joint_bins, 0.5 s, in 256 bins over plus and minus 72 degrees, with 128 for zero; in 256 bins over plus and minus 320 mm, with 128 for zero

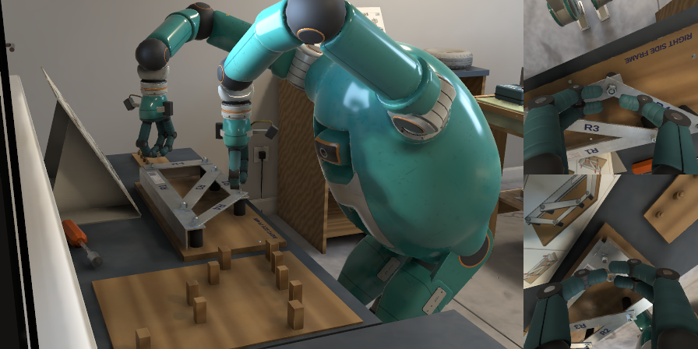R joints 134 74 -99 108 107 -78 -165, 501 -203 79, 1 0 -100, -73 -68 0, 5, tips 0 -13 130, 12 6 130, -12 11 131. L joints 151 51 -109 121 -66 61 153, 390 39 69, 0 -1 -100, 42 91 -1, 20, tips 0 19 129, 12 -18 131, -12 -18 131. Torso joints 355. Base. Camera 830 1262 504, -36 -88 -30, -93 37 1

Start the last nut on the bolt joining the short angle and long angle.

124 125 128 122 126 130 124 0 128 128 128 128 128 128 128 128 128 128 128 128 128 128 128 128 41 128 128 128 128 128 128 128 128 128 128 128 128 128
